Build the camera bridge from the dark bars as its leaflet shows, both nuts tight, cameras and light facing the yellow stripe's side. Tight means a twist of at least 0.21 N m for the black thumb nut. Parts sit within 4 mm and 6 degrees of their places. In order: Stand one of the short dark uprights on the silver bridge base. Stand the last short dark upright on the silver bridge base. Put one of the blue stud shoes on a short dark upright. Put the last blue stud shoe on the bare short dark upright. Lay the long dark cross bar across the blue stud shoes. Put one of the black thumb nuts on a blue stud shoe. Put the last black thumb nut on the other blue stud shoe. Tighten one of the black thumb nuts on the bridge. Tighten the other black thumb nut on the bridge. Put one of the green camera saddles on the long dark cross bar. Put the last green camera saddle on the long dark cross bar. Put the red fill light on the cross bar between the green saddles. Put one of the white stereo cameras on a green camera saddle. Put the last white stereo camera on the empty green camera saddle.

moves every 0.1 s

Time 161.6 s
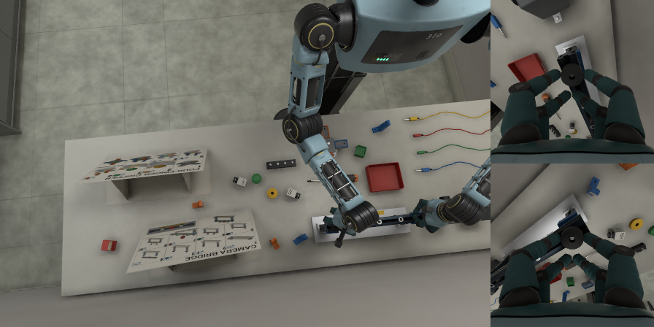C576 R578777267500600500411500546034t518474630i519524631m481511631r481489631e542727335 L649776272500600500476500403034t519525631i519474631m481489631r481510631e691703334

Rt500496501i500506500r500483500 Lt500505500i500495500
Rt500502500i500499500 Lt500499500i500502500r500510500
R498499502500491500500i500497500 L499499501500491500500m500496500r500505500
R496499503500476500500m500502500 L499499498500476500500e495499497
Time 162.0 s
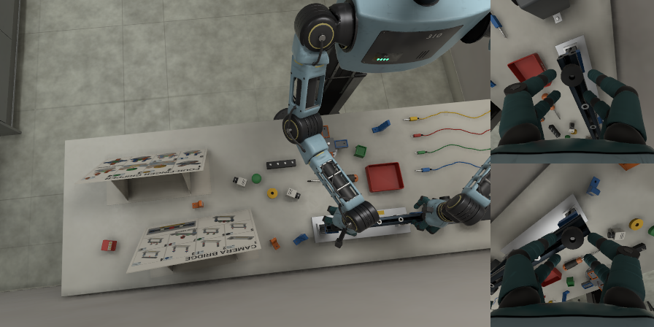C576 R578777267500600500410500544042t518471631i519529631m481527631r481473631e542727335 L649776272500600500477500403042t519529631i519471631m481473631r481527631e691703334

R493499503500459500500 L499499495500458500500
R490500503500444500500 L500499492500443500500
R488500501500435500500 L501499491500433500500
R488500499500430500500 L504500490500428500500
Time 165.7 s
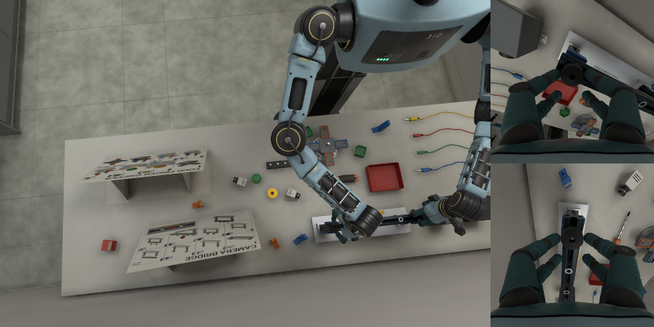C576 R581777264500600499479500598031t518477631i519524631m481523631r481476631e529707320 L651777275500600500415500447032t519525631i519476631m481476631r481524631e683722345

Rt500505500i500495500m500495500r500505500 Lt500496500i500505500m500504500r500496500
Rt501500500m500495500r500505500 Lt500496500i500502500m500504500r500496500
Rt500499500i500501500m500495500r500505500 Lt500501500i500499500m500504500r500496500
Rm500495500r500505500 Lm500504500r500496500
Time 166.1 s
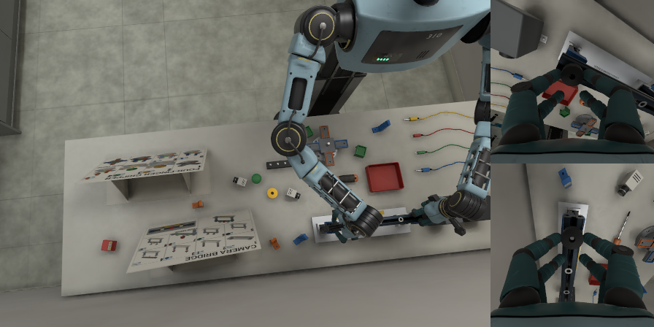C576 R581777264500600499479500598029t519477631i519522631m481518631r481482631e529707320 L651776275500600500415500447029t519522631i519477631m481480631r481519631e683722345

Rm500495500r500505500 Lm500504500r500496500
Rm500495500r500505500 Lm500504500r500496500
Rm500495500r500505500 Lm500504500r500496500
Rm500495500r500505500 Lm500504500r500496500
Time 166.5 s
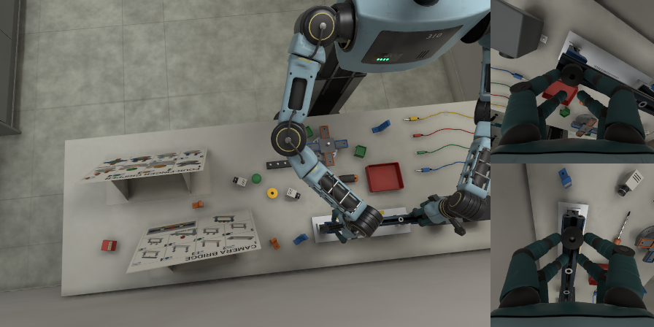C576 R581777264500600499479500598030t518477631i519524631m481512631r481488631e529707320 L651777275500600500415500447031t519524631i519477631m481485631r481515631e683722345

Rm500495500r500505500 Lm500504500r500496500
Rm500495500r500505500 Lm500504500r500501500
Rm500495500r500505500 Lm500504500
Rt500503499i500495499m500497499r500503499 Lt500497500i500506499m500503499r500496499
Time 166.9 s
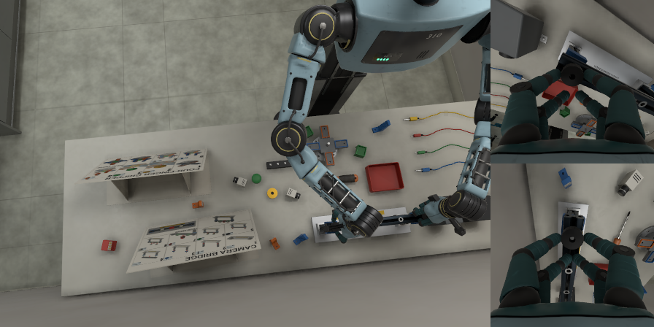C576 R581777264500600499479500598030t518477631i519524631m481507631r481493631e529707320 L651777275500600500415500447031t519524631i519477631m481489631r481513631e683722345

Rt500510497i500486496m500489494r500511494 Lt500491497i500515495m500510495r500486494
Rt500515495i500478492m500481489r500519489 Lt500495500i500501500m500503501r500496500
Rt500516495i500477491m500480488r500521488 Lt500501500i500499500r500498501
Ri500477491 Lm500500502
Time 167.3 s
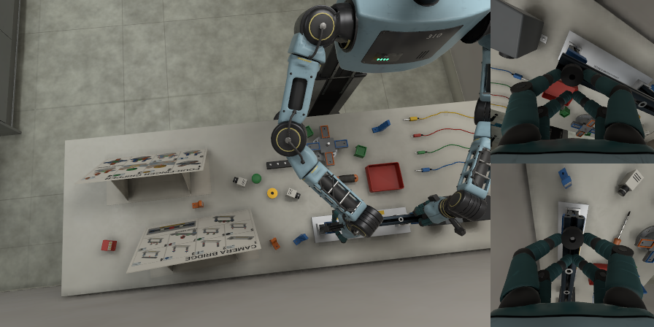C576 R581777264500600500479500598025t518480630i519521631m481505630r481495630e529707320 L651777275500600500415500447028t519522631i519477631m481493630r481508630e683722345

Rt500514495 Lm500503501r500498501
Rr500519489 L500499502r500496501
Lt500497500i500505499m500504498r500497499
Lt500491498i500514496m500512493r500489494
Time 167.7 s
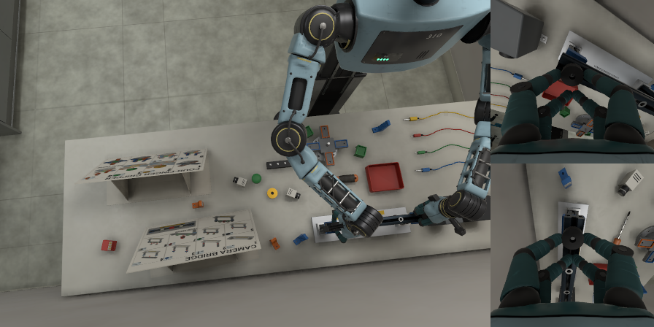C576 R581777264500600500479500598025t518480630i519521631m481505630r481495630e529707320 L651776275500600500415500447028t519522631i519478631m481494631r481507631e683722345

R500499500500509500500 L501499502500509500500t500486496i500522492m500520488r500481489
R500499498500525500500 L503499503500524500500t500486495i500523491m500521488r500480488
R500499495500544500500 L506499504500542500500t500485495i500523491m500521488r500479489e512491497
R499499492500560500500 L509499504500557500500e516488497
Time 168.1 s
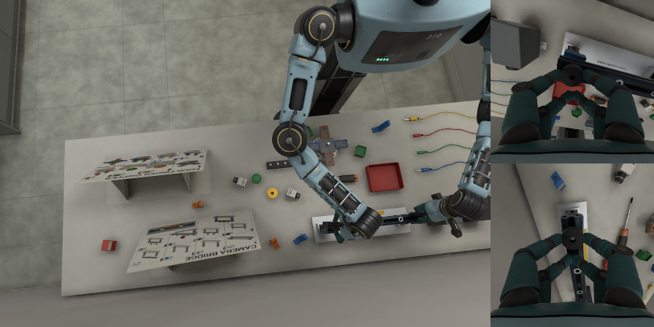C576 R581777263500600500508500600025t518480630i519521631m481505630r481495630e530707320 L652776276500600500404501472025t519520630i519479631m481496630r481506630e685721345

R497499490500571500500 L511499503500567500500t500487496i500521492m500519490r500482490e517487496
R495499491500576500500 L512499501500572500500t500486495i500523491m500521488r500480488e515486495
R492499492500578500500 L512499499500574500500
R490499494499579500500 L511499496500575500500
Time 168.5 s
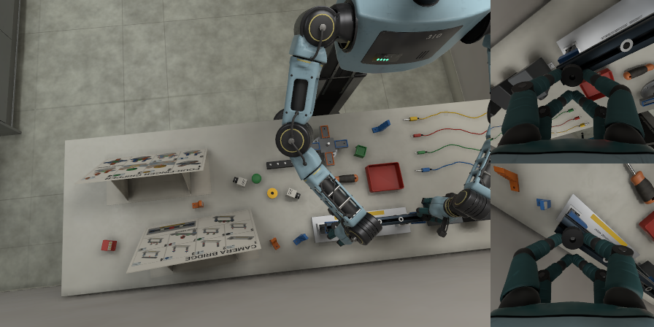C576 R579777259500600501579500562025t518480630i519521631m481505630r481495630e533709320 L655777275501600500412501548024t519520630i519479631m481495631r481506630e690717344

R488499496499579500500 L509499494500575500500
R487499499500579500500 L508499492500575500500
R487499501500579500500e496505504 L506499491500575500500
R487499504500579500500 L503499490500575500500
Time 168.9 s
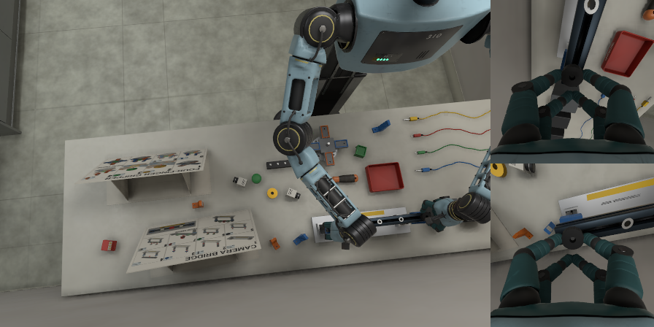C576 R575777259500600500598500480025t518480630i519521631m481505630r481495630e532711321 L658777273501600499476501597024t519520630i519479631m481495631r481506630e692713342

R488499506500579500500 L501499489500575500500
R489499509500579500500 L498499489500574500500
R491499511500579500500 L496499490500574500500
R494499513500579500500 L494499491500575500500e491487486
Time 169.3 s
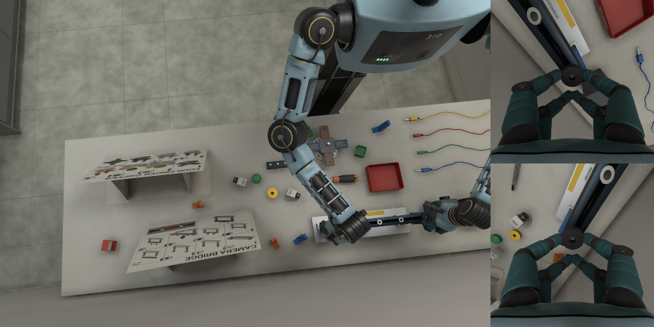C576 R572777261500600500548500412025t518480630i519521631m481505630r481495630e530714324 L657777269500600499554500584024t519520630i519479631m481495631r481506630e690710338

R497499514500579500500 L492499493500575500500
R499499514500580500500 L490499494500575500500
R502499514500580500500 L489499496500575500500
R504499513500579500500e507514511 L488499499500575500500
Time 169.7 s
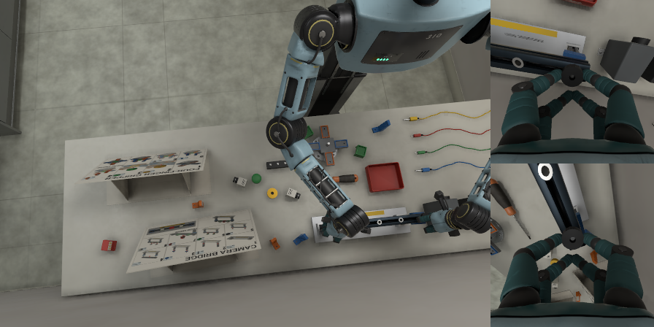C576 R572777265500600500464500407025t518480630i519521631m481505630r481495630e529720329 L654777267500600500598500517024t519520630i519479631m481495631r481506630e688706335

R507499512500579500500e510513510 L488499502500575500500
R509499510500579500500 L488499504500575500500
R511499508500579500500 L489499506500575500500
R512499506500579500500 L490499509500575500500
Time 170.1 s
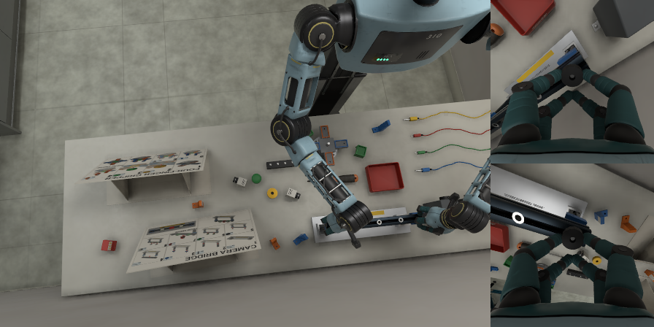C576 R575777268501600500405501467024t518480630i519521631m481505630r481495630e533724332 L650777267500600500580500439024t519520630i519479631m481495631r481506630e687705333

R511499503500575500500 L492499511500575500500
R510499501500569500500 L494499512500575500500e505493499
R508499500500553501500 L496499512500571500500e506493499
R505499500500533501500 L498499511500564500500e506493500
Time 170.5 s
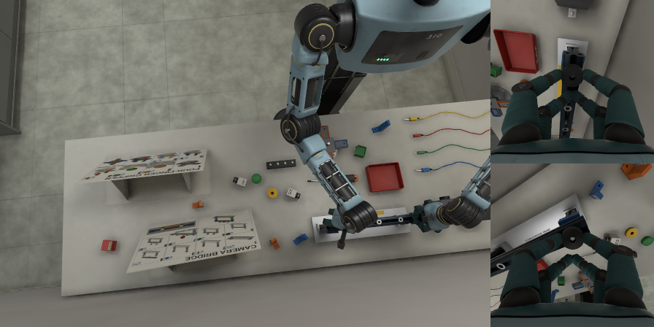C576 R578777268500600501407500537024t518480630i519521631m481505630r481495630e540727335 L649777271500600500511500401024t519520630i519479631m481495631r481506630e689703333

L500499509500549500500
R500499501499505500500 L500499506500531500500
Lt499486495i501523490
Lt499491497i501517494m500515492r500486493
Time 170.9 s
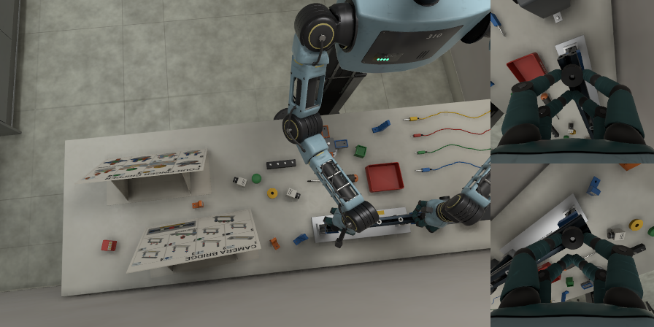C576 R578777267500600500410500545024t518480630i519521631m481505630r481495630e542727335 L649777272500600500477500403024t519520630i519479631m481495631r481506630e691702334

Lt499495499i501511497m500509496r500491496
Li501511497
Lt500492498i501513496m500512494r500489494
Lt500490497i501516495m500514493r500486493
Lt500489496i501518493m500517491r500484491
Lt500494498i501511497m500510495r500491496
Li501511497
Li501511497
Li501511496
Li501511496
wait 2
Rt500507498i500488496m500490495r500510495 Lt500497499i501506499m500505498r500495498
Rt500499500i500499500m500499500r500499500 Lt500501500i500500501m500499500r500499500
Rt500498500i500502500m500502500r500498500 Lt500502500i500498500m500498500r500502500
Rt500496500i500504500m500504500r500496500 Lt500504500i500496500m500496500r500504500
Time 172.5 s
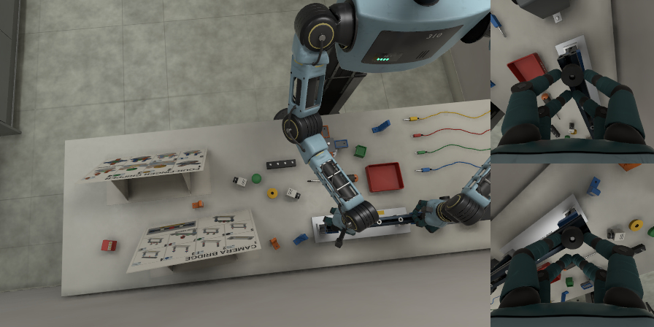C576 R578777267500600500410500544029t518478631i519523631m481507630r481492631e542727335 L649777272500600500476500403030t519523631i519477631m481493631r481508631e691702334

R499499501t500490500i500510500m500516500r500485500 Lt500510500i500490499m500485500r500516500
Rt500489500i500510500m500520500r500481500 Li500490500m500480500r500519500
Rt500495500i500504500 Lt500504500i500496500
Rt500502500i500499500m500510500r500490500 Lt500498501i500501500m500489500
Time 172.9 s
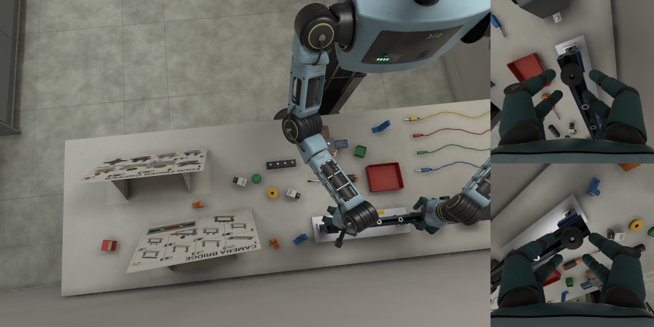C576 R578777267500600500410500544046t518469631i519531631m481525631r481475631e542727335 L649777272500600500476500403046t519531631i519469631m481475631r481525631e691702334

R498499502500491500500 L500499500500491500500i500503500r500504500
R496499503500475500500 L500499498500475500500t500498500
R493499503500456500500 L500499495500456500500
R490499503500440500500e478492492 L500499492500441500500
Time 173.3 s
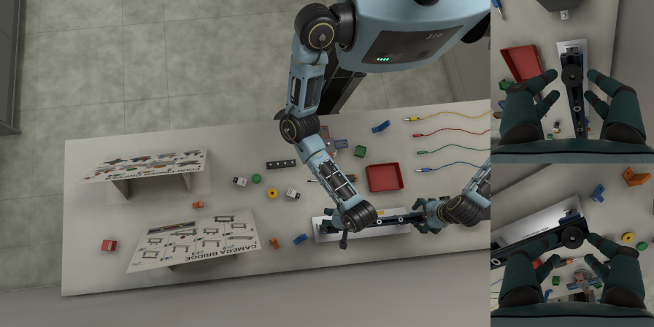C576 R577777268500600500401500517040t518472631i519529631m481527631r481473631e540727335 L649777271500600500505500400041t519528631i519471631m481472631r481528631e690703334

R488500501500429500500 L501499490500431500500
R486500499500424500500 L504500490500426500500
R487499496501422500500 L506500492500424500500e493503498
R489499494501422500500 L509499494499423500500
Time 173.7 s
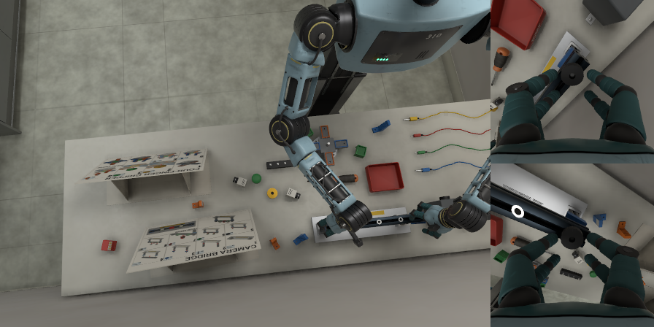C576 R573777267500600500421500439040t518472631i519529631m481527631r481472631e532724332 L650777268499600501576501434040t519528631i519472631m481472631r481528631e687704333

R492499492501421500500 L511499496499423500500
R494499490500421500500 L513499498500423500500
R497499489500421500500 L513500501500423500500
R499499488500421500500 L513500503500423500500
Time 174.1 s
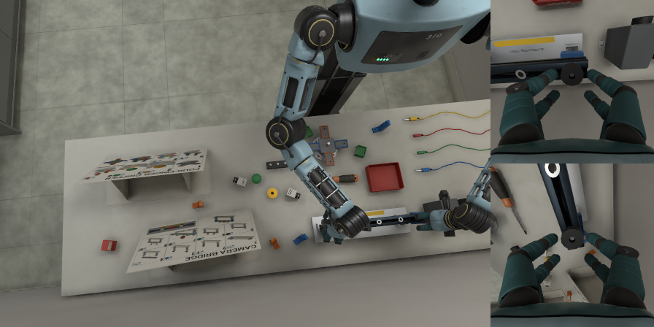C576 R572777263500600500496500400040t518472631i519529631m481527631r481472631e529719328 L654777267499600500599501513040t519528631i519472631m481472631r481528631e688706334

R502499489500421500500 L511499506500423500500
R504499490501421500500 L510499508500422500500e506506507
R507499491500421500500 L508499510500422500500
R509499493500421500500 L507500512500422500500
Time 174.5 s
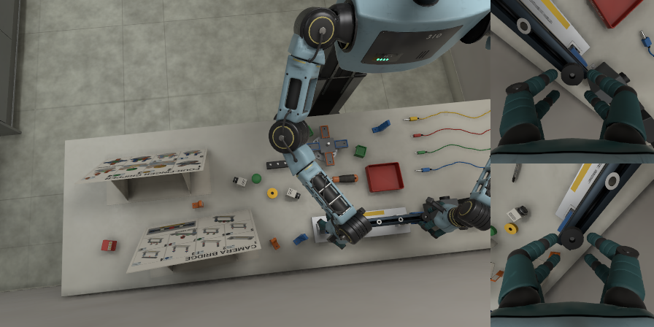C576 R573777260500600500574500432040t518472631i519529631m481527631r481472631e530714324 L657777269500600499555501583040t519528631i519472631m481472631r481528631e690708337

R511499495500421500500 L504499513500423500500
R511499498500421500500 L502499514500423500500
R512499500500421500500 L499499514500423500500
R512499503500422500500e506489492 L496500513500423500500e499511508
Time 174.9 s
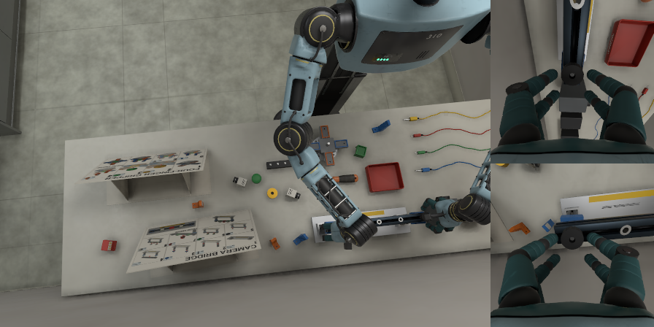C576 R577777259500600500599500512040t518472631i519529631m481527631r481472631e533711321 L658777273500600500474500597040t519528631i519472631m481472631r481528631e692712341

R512499506500422500500 L494500512500423500500e497511507
R510499508500421500500 L491500511500423500500e494511506
R508499511500421500500 L489499509500423500500
R506499512500421500500 L488499507500423500500
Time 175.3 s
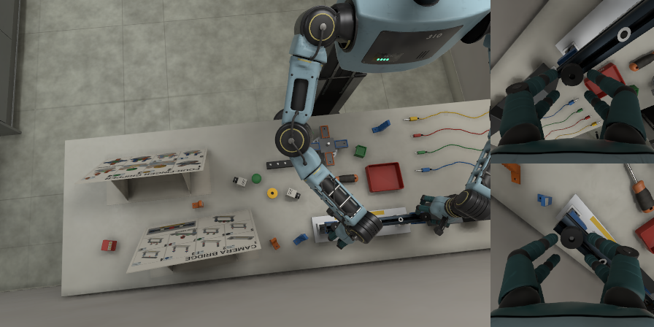C576 R580777261500600500555500584040t518472631i519529631m481527631r481472631e532708319 L655777276500600500410500544040t519528631i519472631m481472631r481528631e691716344

R503499513500425500500 L488499505500426500500
R501500512501432500500 L489499502500433500500
R499499510501448500500 L492499500500448500500
R499499506500468500500 L495500500500468500500
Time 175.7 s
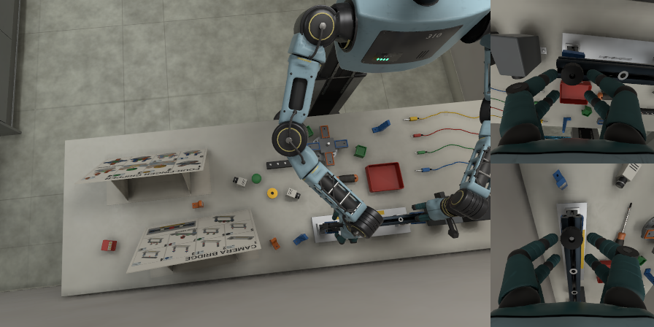C576 R581777264500600500487500599040t518472631i519529631m481527631r481472631e530707319 L652777276500600500403500476040t519528631i519472631m481472631r481528631e686720345

R499499504
hold
hold
hold
hold
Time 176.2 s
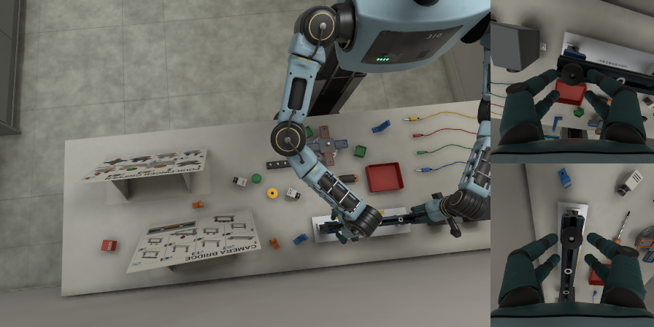C576 R581777264500600500479500598040t518472631i519529631m481527631r481472631e529707320 L652777276500600500405500469040t519528631i519472631m481472631r481528631e685721345

Rt501504500i500495500m500496500r500504500 Lt500495500i500505500m500506500r500495500
R500499501
Rt500504500i500495500r500504500 Lt500495500i500505500m500506500r500495500
Rt500504500i500495500m500496500r500504500 Lt500495500i500505500m500506500r500495500
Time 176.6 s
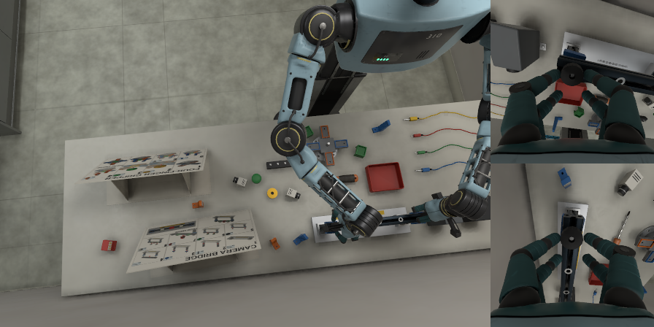C576 R581777264500600500480500598031t519476631i519524631m481524631r481476631e529707320 L652777276500600500405500469030t519523631i519476631m481478631r481523631e685721345

Rt500504500i500495500m500496500r500504500 Lt500495500i500505500m500506500r500495500
Rt500504500i500495500m500496500r500504500 Lt500495500i500505500m500506500r500495500
Rt500499500i500499500m500496500r500504500 Lt500501500i500501500m500506500r500495500
Rm500496500r500504500 Lm500506500r500495500
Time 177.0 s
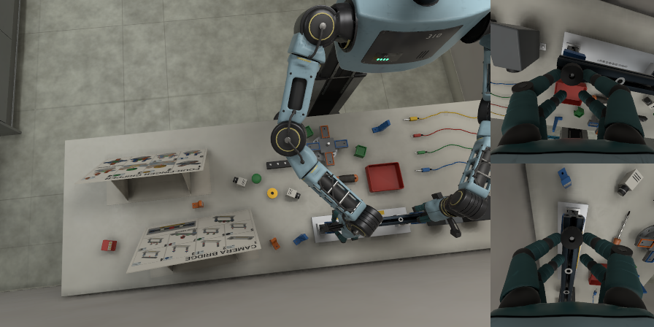C576 R581777264500600500480500598028t519478631i519522631m481519631r481481631e529707320 L652777276500600500405500469027t519522631i519478632m481484631r481517631e685721345

Rm500496501r500504501 Lm500506500r500495500
Rm500496500r500504500 Lm500506500r500495500
Rm500496500r500504500 Lm500506500r500495500
Rm500495500r500505500 Lm500506500r500495500
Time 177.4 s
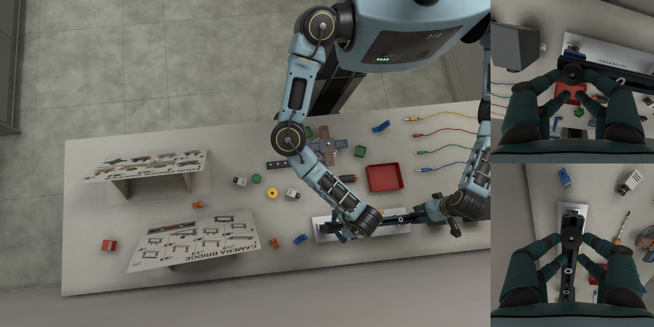C576 R581777264500600500480500598029t519477631i519522631m481515631r481485631e529707320 L652777276500600500405500469028t519523631i519478632m481491632r481512631e685721345

Rr500505500 Lm500506500r500495500
Rm500496500r500505500 Lr500495500
Rm500495500r500505500 Lr500495500
Rm500495500r500505500 Lt500494498i500510497m500508496r500492496
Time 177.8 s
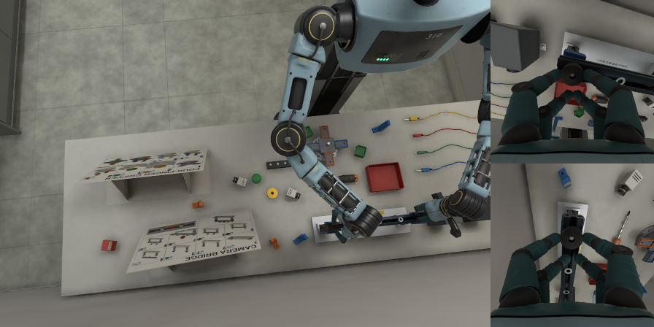C576 R581777264500600500480500598029t519477631i519522631m481510631r481491631e529707320 L652777276500600500405500469028t519522631i519478632m481494632r481508632e685721345

Rm500495500r500505500 Lt500489497i500518494m500516491r500485492
Rm500495500r500505500 Lt500484495i500525490m500523486r500479487
Rt500503499i500493498m500496498r500504498
Rt500509497i500485495m500488493r500512493 Lr500479488
Rt500514495i500477491m500481488r500519488 Lt500486495m500522487
Rt500514495i500477491m500480488r500520488 Li500524490
R500499501t500514496
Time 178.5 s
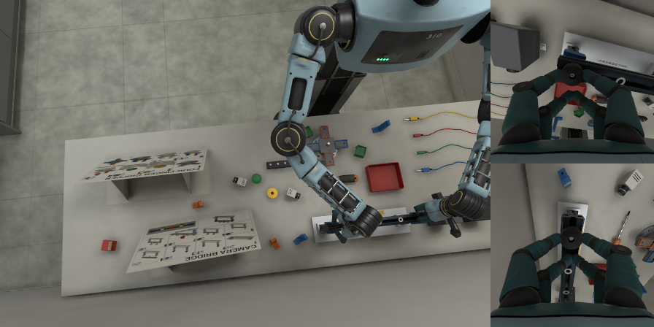C576 R581777264500600500480500598024t519479630i519519631m481505630r481495630e529707320 L652777276500600500405500469024t519520631i519480631m481496631r481506630e685721345

hold
R500499500500508500500 L501499501500509500500
R500499497500524500500 L503499502500524500500
R500499494500542500500 L506499502500541500500e510490496
R499499492500558500500 L509499502500556500500e514488496
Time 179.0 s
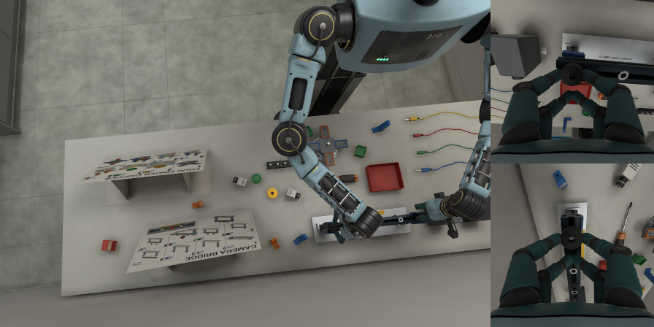C576 R581777263500600500500500600024t519479630i519519631m481505630r481495630e530707319 L653777276500600500401500488024t519520631i519480631m481496631r481506630e687720345

R498499491500567500500 L511499500500565500500e514486495
R495500491500572500500 L511499498500570500500e512486494
R493500492500574500500 L510499496500572500500
R490499493499575500500 L509499494500573500500
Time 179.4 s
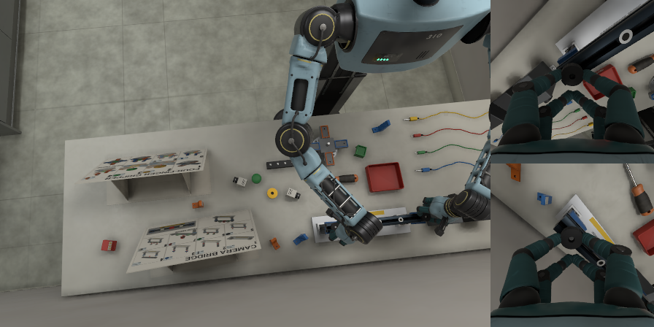C576 R580777260500600500568500573024t519479630i519519631m481505630r481495630e533709320 L656777275501600500419500558024t519520630i519480631m481496631r481506630e691716343

R489499495500575500500 L507499492500573500500
R488499498500575500500e499503502 L505499490500573500500
R487500501500575500500 L503499490500572500500
R487499503500575501500 L500499490500573500500
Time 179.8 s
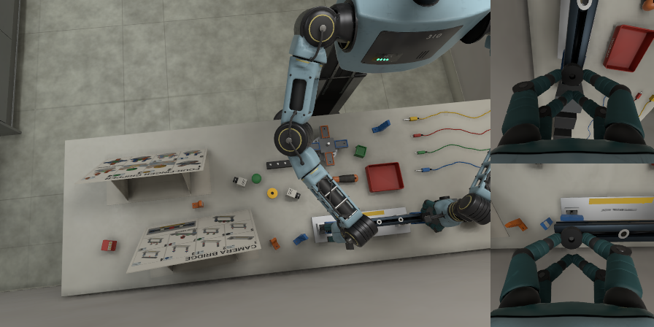C576 R576777258500600500600500499024t519479630i519519631m481505630r481495630e532710321 L658777272500600500485500599024t519520630i519480631m481496631r481506630e692712341

R488499505500575500500 L498499490500573500500
R489499507500575500500 L496499490500573500500
R490500509500576500500 L494499491500573500500
R492499511500576500500 L492499493500573500500e491488487
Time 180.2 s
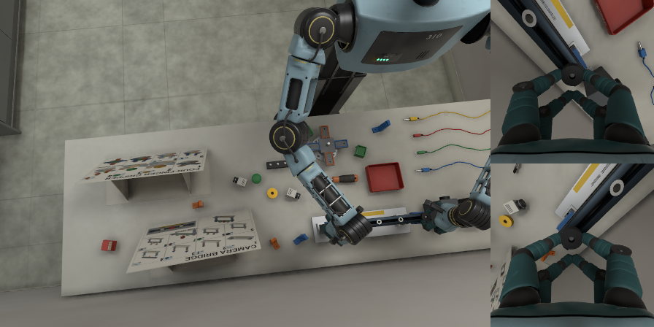C576 R573777260500600500567500426024t519479630i519519631m481505630r481495630e530714324 L657777268500600500560500580024t519520630i519480631m481496631r481506630e690709337

R494500513500575500500 L490499494500573500500
R497500514500575500500 L490499496500572500500
R499499514500575500500 L489499498500572500500
R502499514500575500500e504513511 L488499501500573501500
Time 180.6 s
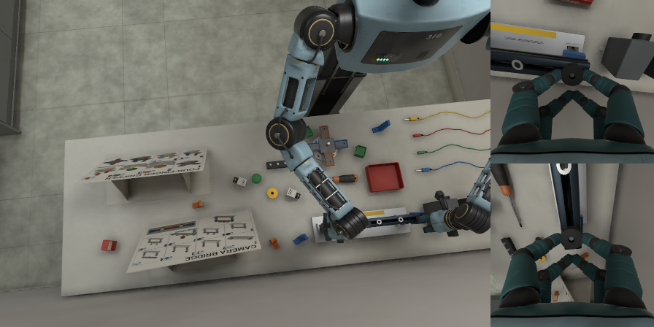C576 R571777264500600500491500400024t519479630i519519631m481505630r481495630e529719328 L654777267500600500599500513024t519520630i519480631m481496631r481506630e688706334

R504499513500575500500e507513510 L489499503500570501500
R507499511500575500500e510512509 L491499505500563500500
R509499510500575500500 L493499506500548500500
R511500508500575500500 L496499504500530500500
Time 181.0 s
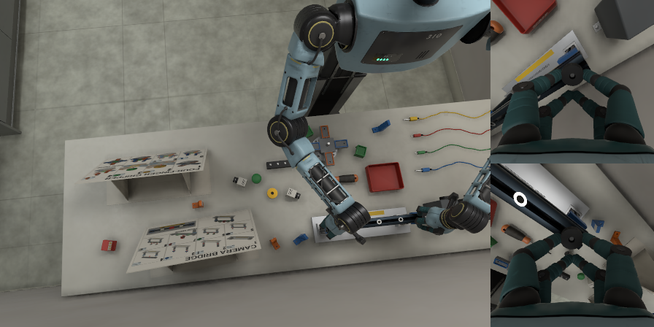C576 R573777267500600500421500439024t519479630i519519631m481505630r481495630e531723331 L651777267500600500584500445024t519520631i519480631m481496631r481506630e687705333

R511500506500572500500 L498499503
R511499503500565500500
R508499502500550500500
R505499501500531500500
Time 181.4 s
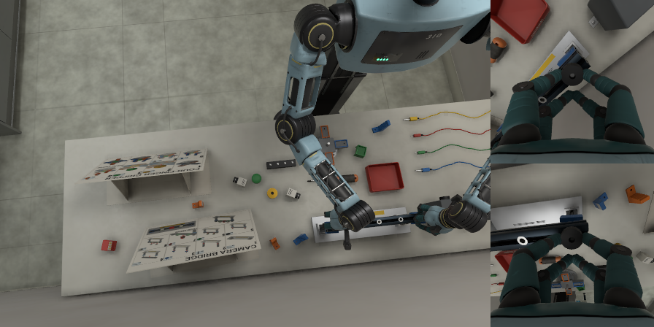C576 R576777268501600500400501507024t518479630i519520631m481505630r481495630e537726334 L650777268500600501576501436024t519520631i519480631m481496631r481506630e687704333

hold
hold
hold
hold
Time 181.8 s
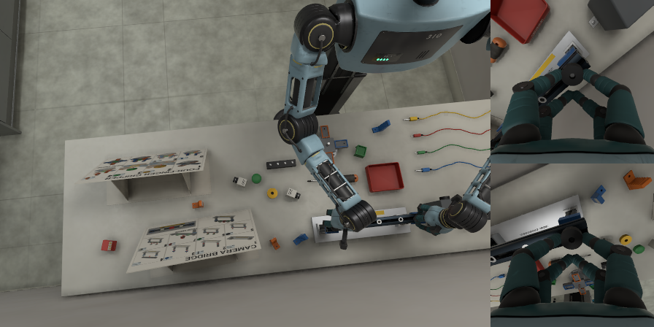C576 R577777268500600500402500519024t518479630i519520631m481505630r481495630e539727335 L650777268500600501577501436024t519520631i519480631m481496631r481506630e687704333

hold
R501500501500508500500t501519492i499468483m500473482r500527481 L499499502499508500500t499479491i501533483m500530479r500471481
R502500500500514500500t501522491i499465481m500470479r500530479 L499499503499514500500t499477490i501536480m500533476r500469478
R502499501500514500500i499465480r500530478 L499499503500514500500i501536480
R502499501i499465480m500470478 Li501536480m500533475r500468477
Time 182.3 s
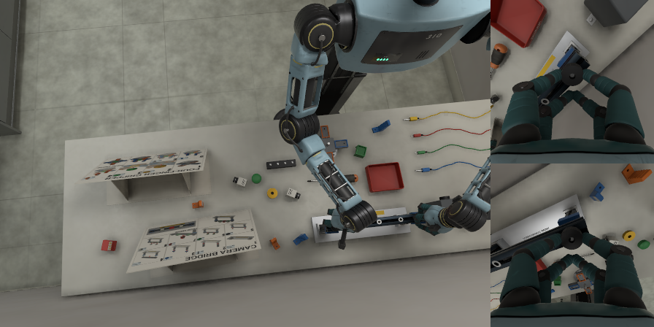C576 R577777268500600500404500529024t518480630i519519631m481505630r481495630e540727335 L650777268499600500570500429023t519520630i519480631m481497631r481506630e687704333

Ri499465480 Li501536480
Ri499465480 Li501536480
Li501536480
Li501536479
R500499501499502500500 L500499502500502500500i501536479
